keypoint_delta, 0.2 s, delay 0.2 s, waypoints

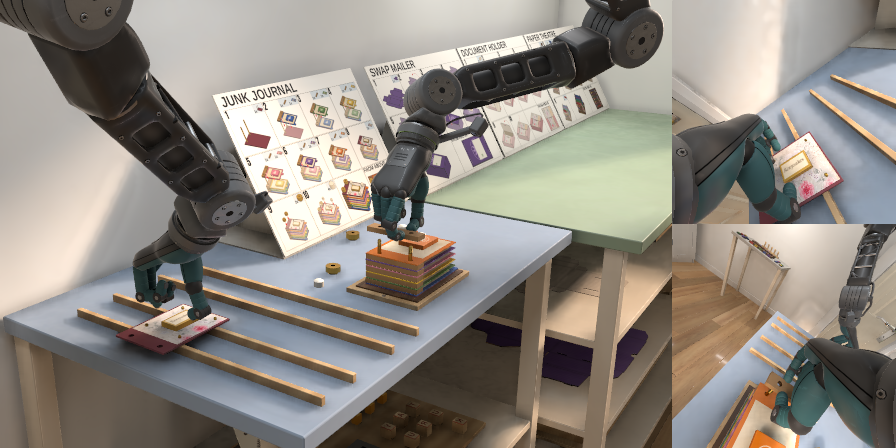R 100 403 1142, 0 100 -1, -57 -1 -82, 7, tips 19 31 107, 18 61 108, 7 45 63, -10 43 55. L -217 463 1008, 0 100 1, 82 0 -57, 33, tips 16 -13 109, 16 -80 110, 6 -43 74, -10 -40 66. Base. Camera 496, 0 32 95, 100 0 0

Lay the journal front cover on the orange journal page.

R499511499496499495505499506t500503499i501495498m500500500r500500500 L499500500506500498498500502t500500500m500500500r500499499 B500500500
